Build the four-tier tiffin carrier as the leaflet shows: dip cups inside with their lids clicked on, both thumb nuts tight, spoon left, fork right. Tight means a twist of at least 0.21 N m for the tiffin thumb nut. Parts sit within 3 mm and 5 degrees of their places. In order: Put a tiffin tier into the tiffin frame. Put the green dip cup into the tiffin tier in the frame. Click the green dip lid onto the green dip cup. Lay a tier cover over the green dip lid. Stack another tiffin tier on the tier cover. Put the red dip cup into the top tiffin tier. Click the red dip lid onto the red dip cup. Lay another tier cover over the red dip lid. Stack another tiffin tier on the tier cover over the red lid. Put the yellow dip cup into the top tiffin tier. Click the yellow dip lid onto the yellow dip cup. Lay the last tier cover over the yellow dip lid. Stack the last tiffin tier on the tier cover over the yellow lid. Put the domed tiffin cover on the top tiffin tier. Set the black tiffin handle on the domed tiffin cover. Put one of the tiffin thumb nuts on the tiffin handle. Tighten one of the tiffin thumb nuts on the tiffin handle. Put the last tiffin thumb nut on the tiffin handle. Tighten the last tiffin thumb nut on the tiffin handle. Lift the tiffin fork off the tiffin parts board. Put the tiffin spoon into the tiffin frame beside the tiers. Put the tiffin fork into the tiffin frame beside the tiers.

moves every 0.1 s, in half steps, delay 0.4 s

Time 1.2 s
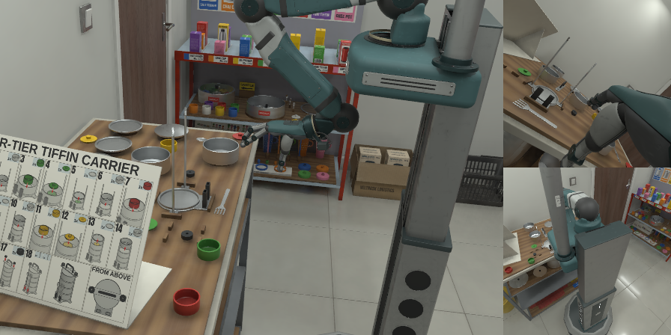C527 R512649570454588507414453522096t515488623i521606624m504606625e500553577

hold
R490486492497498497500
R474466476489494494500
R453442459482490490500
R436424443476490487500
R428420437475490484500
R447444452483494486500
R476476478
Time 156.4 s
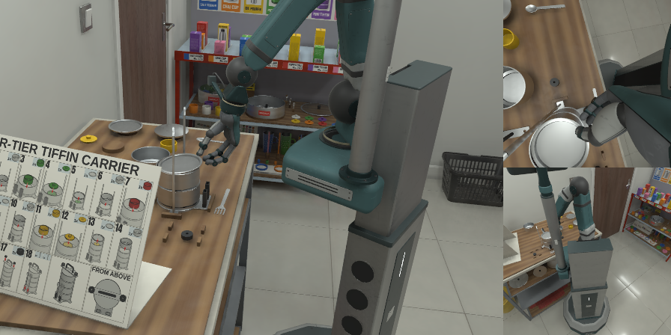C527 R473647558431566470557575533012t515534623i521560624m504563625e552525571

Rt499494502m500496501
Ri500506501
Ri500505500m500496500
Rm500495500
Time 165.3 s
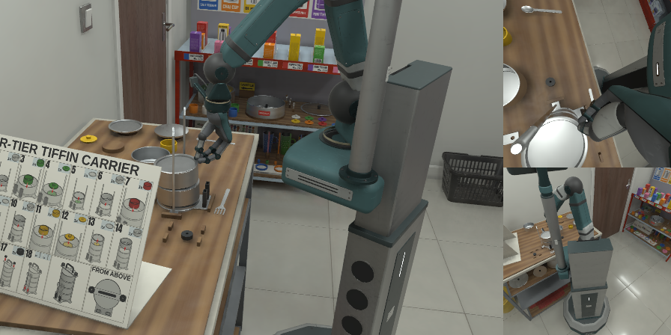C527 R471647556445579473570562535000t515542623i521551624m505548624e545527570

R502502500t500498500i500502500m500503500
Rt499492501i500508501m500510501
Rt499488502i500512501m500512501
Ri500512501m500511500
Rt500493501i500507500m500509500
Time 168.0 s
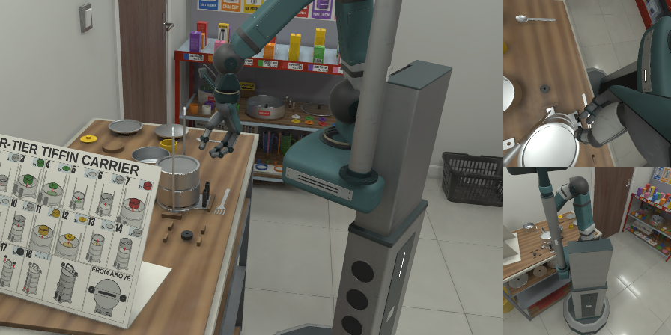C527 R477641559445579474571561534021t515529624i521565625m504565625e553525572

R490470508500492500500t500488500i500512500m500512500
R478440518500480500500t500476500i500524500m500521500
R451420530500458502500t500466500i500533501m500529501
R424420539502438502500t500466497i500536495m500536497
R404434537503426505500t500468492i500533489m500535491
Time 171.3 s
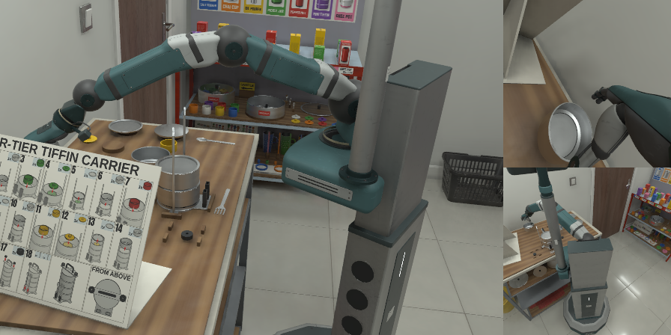C527 R374657542490599506404491475096t515472614i521622614m504622615e488576562

R500552500
R500548500
R500540500
R500528500
R500516500
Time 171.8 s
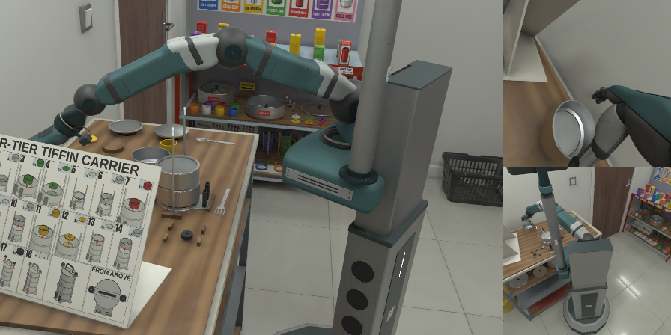C527 R374661542490599506403492475096t515472614i521622614m504622615e487577562

hold
hold
Rt500504503i500495504m500495504
Rt500505503
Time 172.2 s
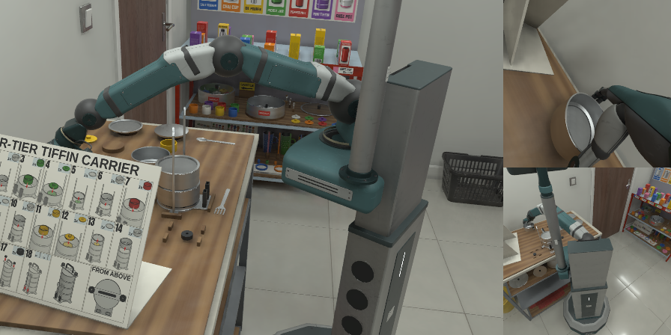C527 R374669541490599505403492476096t515472614i521622614m504622615e486582562

Ri500494504m500495504
Ri500493504m500494503
Rt500497497i500499500m500494503
Rt500496497m500494503
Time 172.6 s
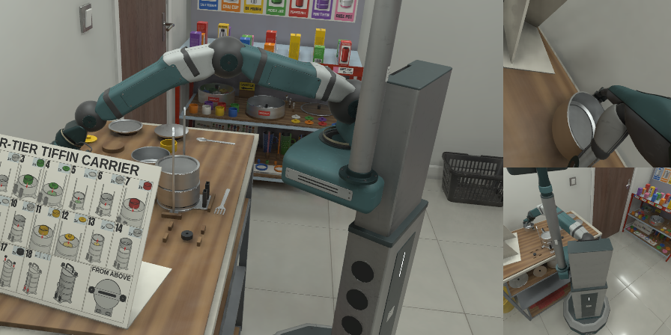C527 R374670541490599505403491476096t515473615i521620616m504620617e486582562

Rm500495503
Rm500496503
Rm500496503
Ri500501500m500495502
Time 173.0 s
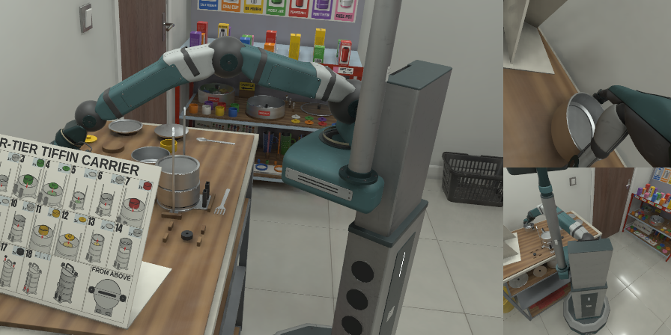C527 R374669541490599505403491476096t515474615i521616618m504613621e486582562

Rt501501500m500499500
Rt501505503i500497501m500498500
Rt500509504i500493502m500496500
Rt500510504i500492503m500495500
hold
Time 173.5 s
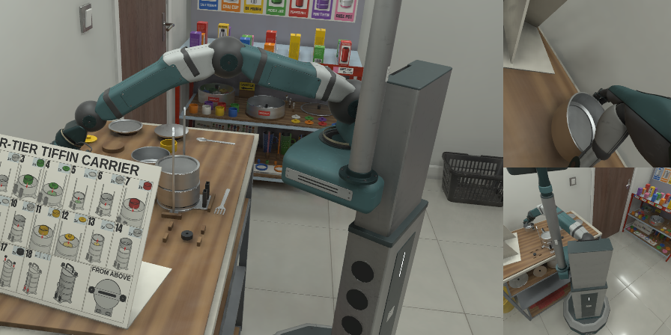C527 R374670541490599505403491476096t515473614i521617617m504608625e486582562

Rt501508503i500493503m500492501
Ri500492504m500491502
Rt500504502m500490501
hold
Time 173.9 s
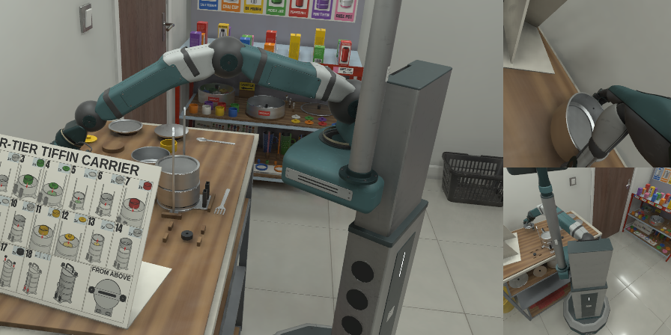C527 R374670541490599505403491476096t515481618i521612619m504606625e486582562

R500500500t498503501i499491503
R502488500
R508472502
R529448506498502498500
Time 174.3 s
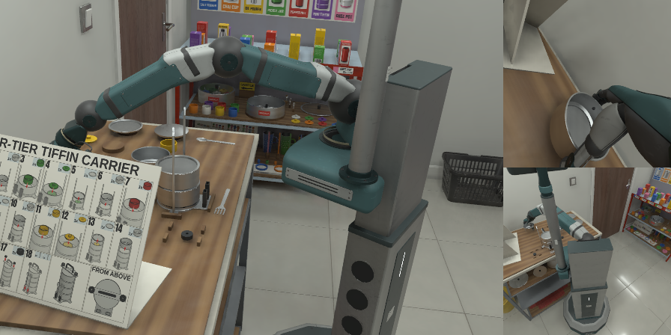C527 R374669541490599505403491476096t516485620i521612620m504605625e486582562

R553432509
R574426510497504497500
R586432510497504495500
R594438512
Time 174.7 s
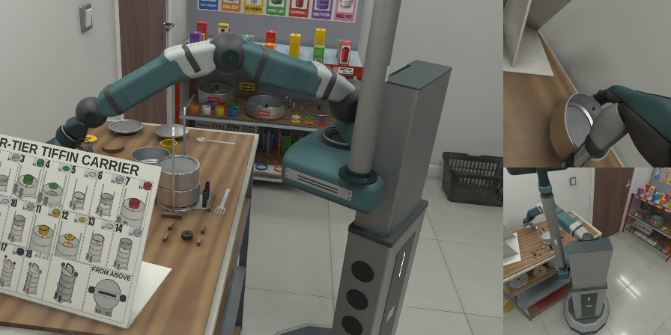C527 R375666541490599505403491476096t516484620i521611620m504605625e486580562

R596444512
R598450511500498498500
R602454512
R604460512502496498500t497503501i500492503m501491501
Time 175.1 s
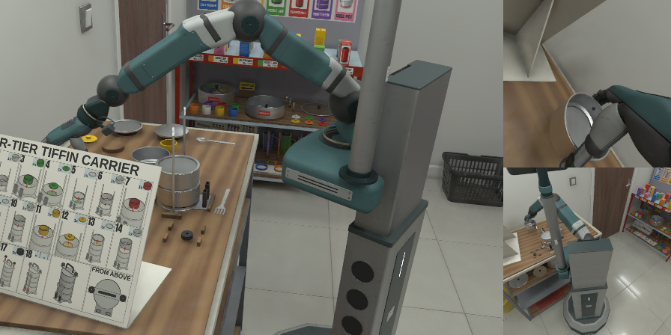C527 R391652543492600504403493478096t516484620i521611620m504605625e496560563

R606466512502496498500
R606472511502496500500
R608476511502496500500
R610484511502496500500
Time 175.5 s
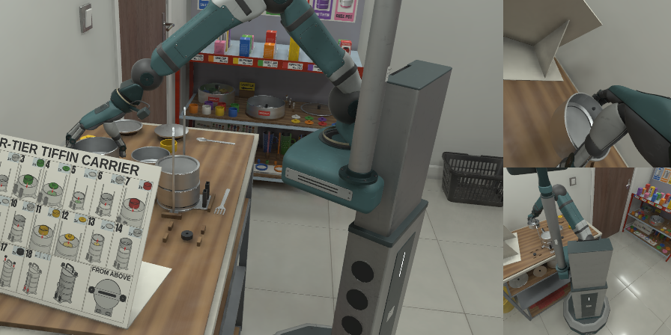C527 R411642546492600504403493478096t516484620i521611620m504605625e512543565

R608492511502496500500
R602500510
R594506508500498500500
R579510505498500498500
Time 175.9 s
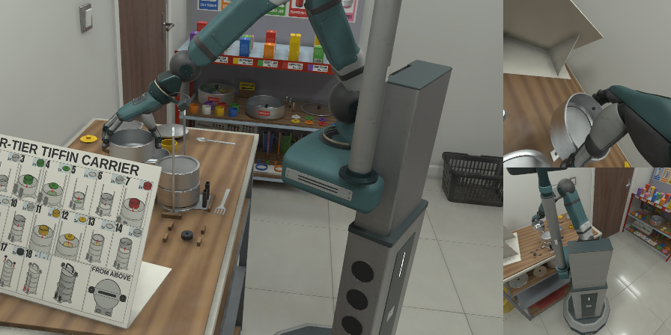C527 R436637549490599505404491474096t515484620i522611620m504605625e534530569

R561510503t499503501i498492503m501490501
R533506501
R512502501
hold
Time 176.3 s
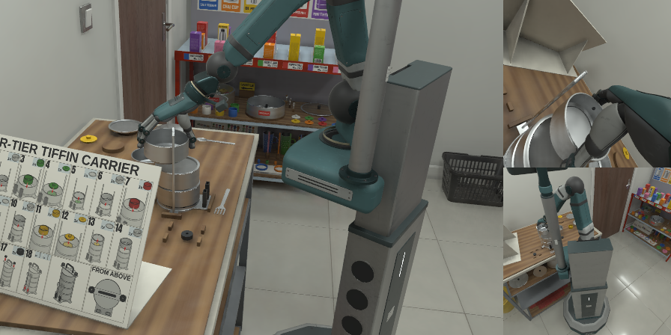C527 R453637551488599505404490473096t515484620i522611620m504605625e546526570

hold
hold
hold
hold
R498512502498502502500
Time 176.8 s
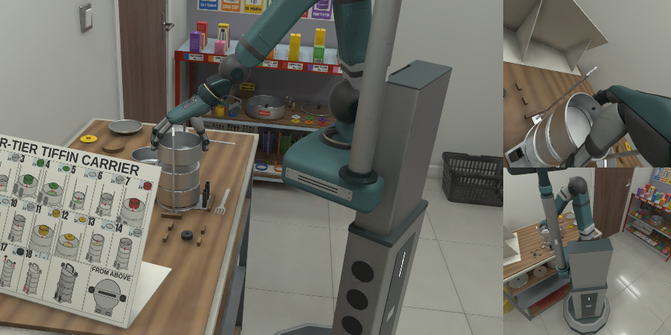C527 R459638551490599505404491473096t515483620i521612620m504605626e552525571

R493524503498504502500
R493528503
R498520502
R504510501
R506504499
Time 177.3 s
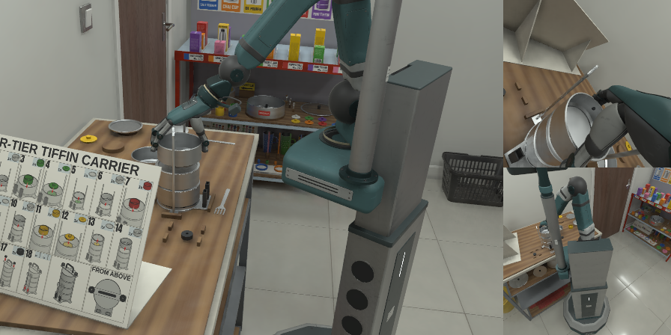C527 R459640551489599504404491474096t515483620i521612620m504605626e551525571

hold
hold
hold
hold
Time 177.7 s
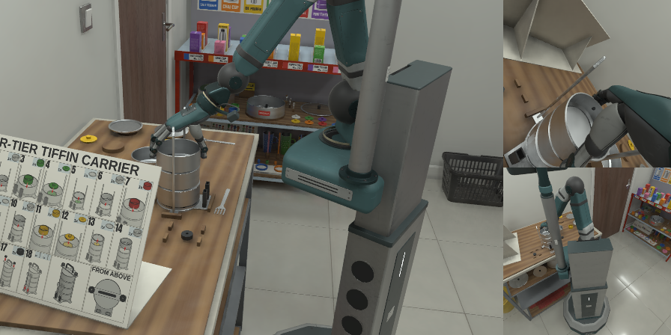C527 R458643551489599504404491475096t515483620i521612620m504605626e546526570

hold
Rt500504501i499490503
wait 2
Rt499502501i500496502m500495501
Rt500499500i500501500m500501500
Rt500497498i500503498m500502499
Rt503496498i500503498m500504498
Rt504491495i500510492m500516489
Rt500488493i500511492m501516489
Rt498492495i500506496m501512492
Rt497496497i500500501m500504498
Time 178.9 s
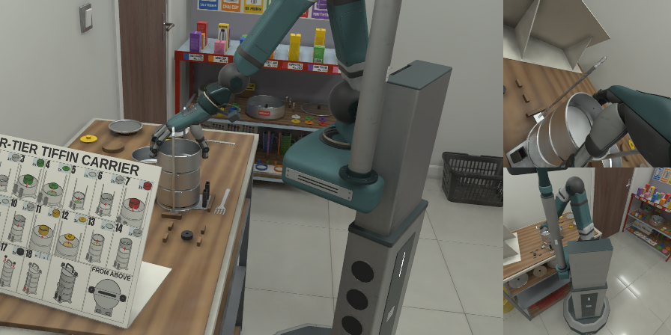C527 R459644551490599504404491475096t516481618i521614619m504608625e547526570

R500494500i500498502
R500484500
R500468500t500501500m500499500
R502452500t500502501
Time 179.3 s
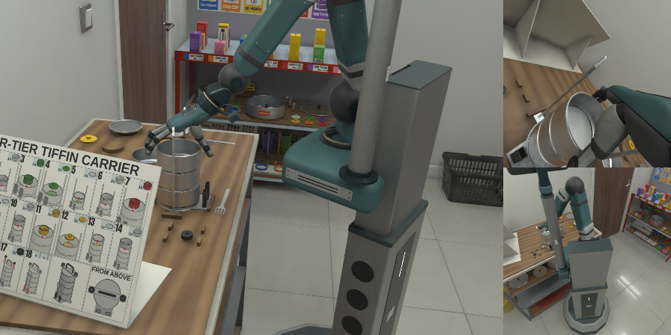C527 R459644551489599504404491475096t516470613i521624612m504623615e547526570

R500446500
R500450500
R500464500
R500484500
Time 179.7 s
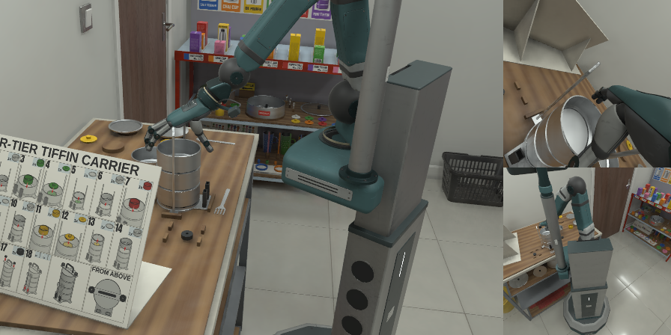C527 R459638551489599504404491475096t515470613i521622614m504622615e552525571

R500496500
hold
hold
Ri500499501m500499500
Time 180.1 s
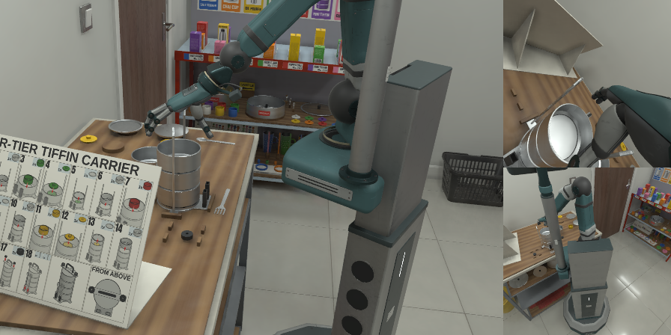C527 R459630551489599504404490475096t515472613i521622614m504622615e558524572

Rt500503503i498496504m500488503
Rt502508506i496490507m500446495
Rt500513508i495486508m501429474
Rt501513507i496487507m502440461
Rt501509504
Rt499505502m501492484
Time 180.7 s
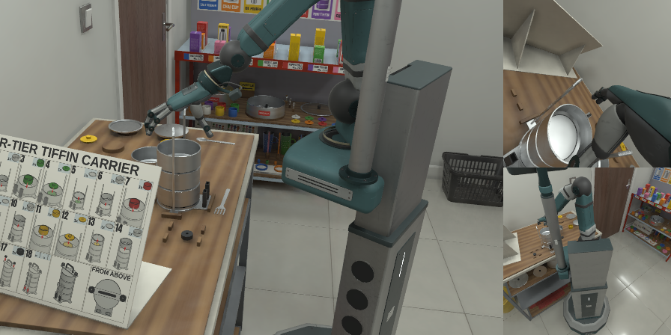C527 R459630551489599504404491475096t515473615i520620616m504615617e558524572

Rm501498493
Rm501499494
Rt500502501i500497501m500499496
R497486514500504500500t500511501i500487501
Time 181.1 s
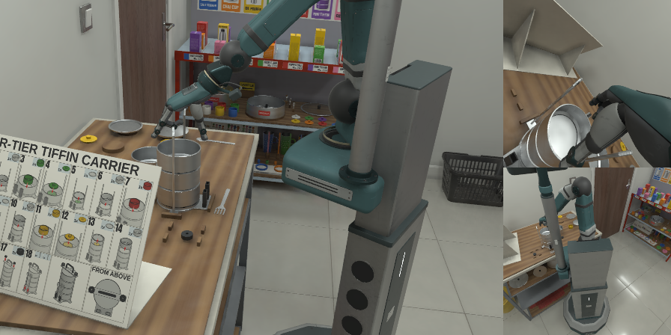C527 R459630551489599504404491475075t516486622i516607623m505546583e558524572

R493464533500510502500t500512501
R489458563500518502500t500513501i500489500
R487470589498524500500i500498499
R484492605498530498500i500498500
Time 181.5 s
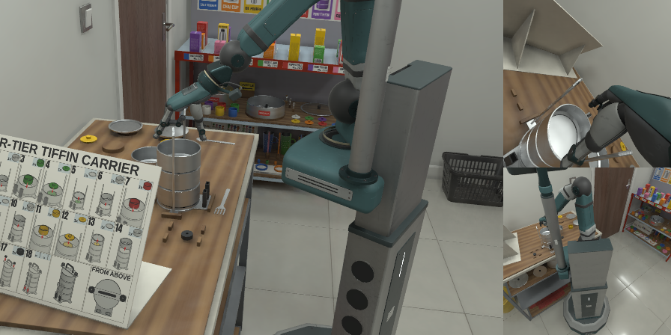C527 R459630551489599504404491475070t515488623i515603625m506544575e558524572

R482510611499532496500t500502498
R484528613499532496500t500497500i500495500
R484540611499530496500t500497500i500499500
R485550607497528495500t500503500i500497500
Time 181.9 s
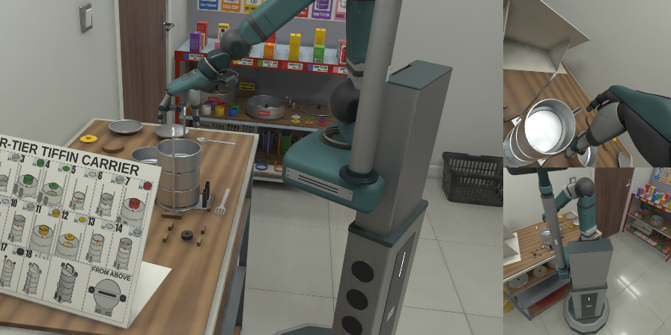C527 R457624562489599504401490486048t515503626i515589626m506543574e563524574

R482558603497526495500t500511500i500493500m500500497
R481564600497526495500t500516500i500487500
R479568598498524498500t500499500i500504500m500500501
R477568595498522498500m500500502
